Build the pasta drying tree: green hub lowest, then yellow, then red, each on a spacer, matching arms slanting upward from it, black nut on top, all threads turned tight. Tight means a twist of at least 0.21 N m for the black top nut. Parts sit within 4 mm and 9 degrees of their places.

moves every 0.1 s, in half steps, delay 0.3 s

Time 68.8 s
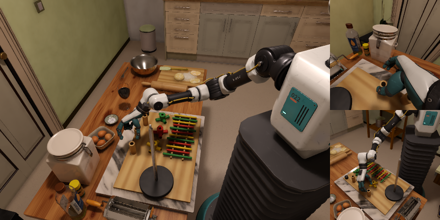C543 R453703416497584446400497500057t515511624i524582625m506584625r490540567l478539560e559660453

R498502501500498500500t500508499i500495499m500495499r500501498l500500498
Rt500501500i500499500m500499500r500501500l500500499
hold
Rt500498500r500500501
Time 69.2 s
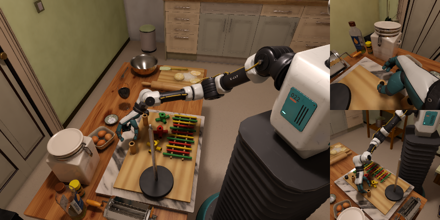C543 R451706418504582443400500493048t515515624i524578625m506578625r490540567l478539560e554659451

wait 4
R503494497
R505492496
hold
hold
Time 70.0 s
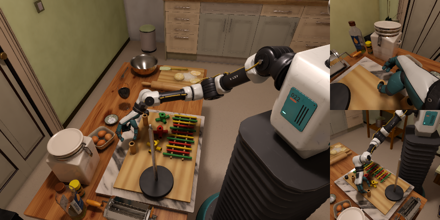C543 R451707418504582443400500492045t515517624i524577625m506577625r490540566l478539559e553659451

R503500500
R507512499
R514524498
R516534497500502500500
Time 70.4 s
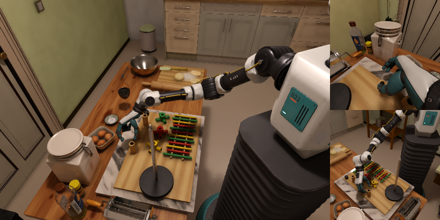C543 R451706418504582443400500492045t515517624i524577625m506577625r490540566l478539559e554659451

R511538498
R507540499
R503534497
R502526496
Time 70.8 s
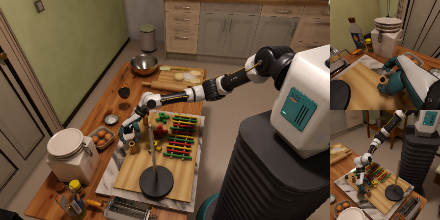C543 R453712418504582443400500493045t515517624i524577625m506577625r490540566l478539559e555660450

R502518499
R503508500500500500500
hold
hold
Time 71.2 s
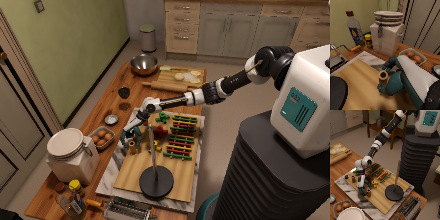C543 R453719417504582443400500493045t515517624i524577625m506577625r490540566l478539559e555662447

Rt500505500i500495500m500496500
hold
Rt500505500i500495500m500496500
Rt500504500i500495500m500496500
Rt500503500i500495500m500496500
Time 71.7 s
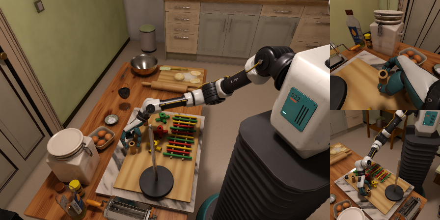C543 R454720418504582443400500493041t515519624i524574625m506575625r490540566l478539559e554662446

Rt500503500i500495500m500496500
Rt500504500i500495500m500496500
Rt500504500i500495500m500496500
Rt500504500i500494500m500496500
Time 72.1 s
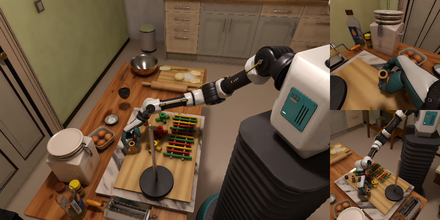C543 R454720418504582443400500493031t515523624i524568625m506570625r490540566l478539559e554662446

Rt500499500i500500499m500496500
Rm500496500
Rt500505499i499497499m500500499r500500499
Rt501511498i499493499m500499499r500500497l501500498
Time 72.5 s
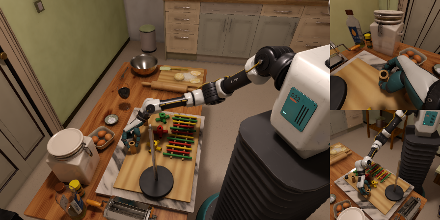C543 R454720418504582443400500493024t515526625i524563626m506566625r490540566l478539559e554662446

Rt500508499i500495500m500501500
R502494499m500498500r500500497l501500497
R502484499r500500497
R502476499i499495499m500497499r500500497l500500498
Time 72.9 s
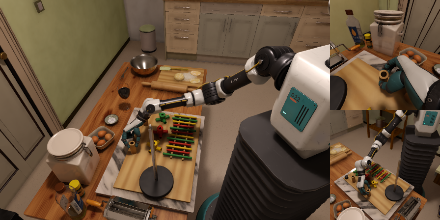C543 R454720418504582443400500493022t515527624i524563625m506565625r490540565l479539558e554662446

R503480497t501507499r500500497l500500498
Rl500501498
Rr500501498
Rt502507498l500501499
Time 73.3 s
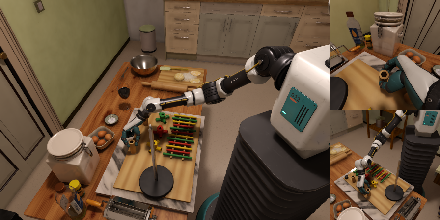C543 R453718418504582443400500493022t515526625i524563626m506565625r490540561l479539555e555662447

Rr499501498l500501499
R502484496500498500500t502508498i499495498m500497499l500501499
R503464495504496502500r500501499
R509440486507492505500r500501499l500500499
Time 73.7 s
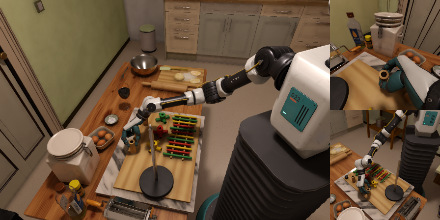C543 R454717417504582443400500493022t515527625i524563626m506565625r490541559l479541553e555662448

R520418474508488506500t501508498
R528400462510486505500r500501499
R531394457510486505500t501509498i499494499r500501499l500500499
R532392454510486505500
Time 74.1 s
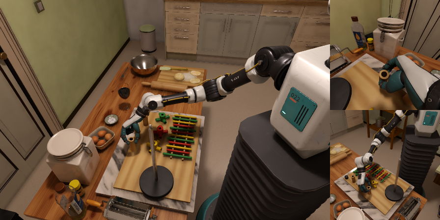C543 R455709416505584445401498489022t516527624i524562625m506565625r490542557l478541552e556661450

R533392456508486503500
R531390457504488502500
R531390457503488500500
R529390457503488500500
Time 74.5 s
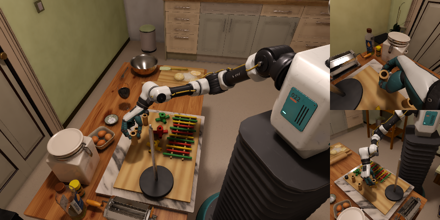C543 R461688408506588452402496479022t515527624i524562626m506565625r490543557l478541551e559656458

R527390458503490500500
R528390459502490499500
R528390459502490499500
R530390458500492497500
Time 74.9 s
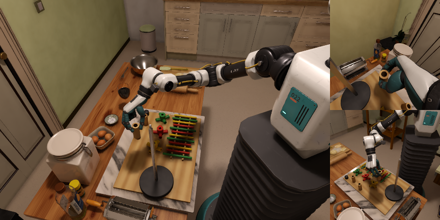C543 R467666399509589456404496471022t515527624i524562626m506565625r490543556l478541551e556649463

R529390457497492497500
R530392455496492495500
R532394454496492495500
R536404450495494494500
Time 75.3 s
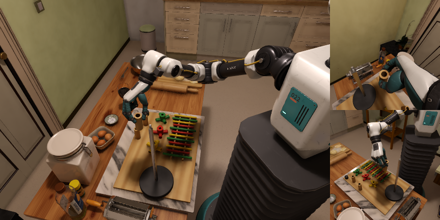C543 R473644391513589457406497466022t515527624i524562626m506565625r490543556l478541551e548644462

R539418445491494492500
R539446447491496492500
R530482458492496494500
R520504474
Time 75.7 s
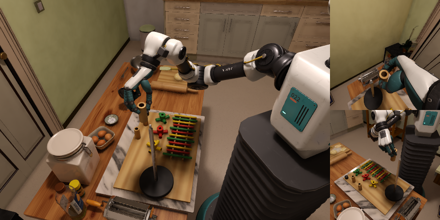C543 R480624382518587454408499461022t515527624i524562626m506565625r490543556l478541551e536643451

R511506488
R505500496499500498500
R502498496
hold
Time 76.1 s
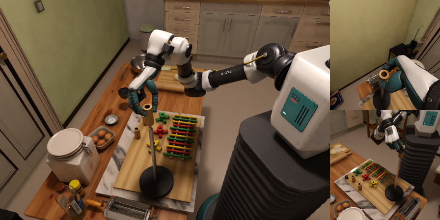C543 R485620375522584451409500459022t515527624i524562626m506565625r490543556l478541551e531645442

hold
R503496497
hold
hold
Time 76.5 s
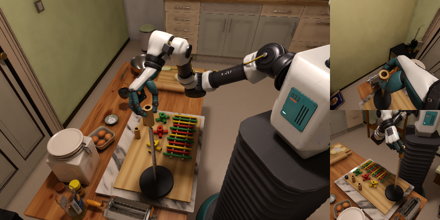C543 R485620374523584450409501459022t515527624i524562626m506565625r490543556l478541551e532646441

hold
R503504497501500504500
R504514499502500509500
R504522499
R504526499
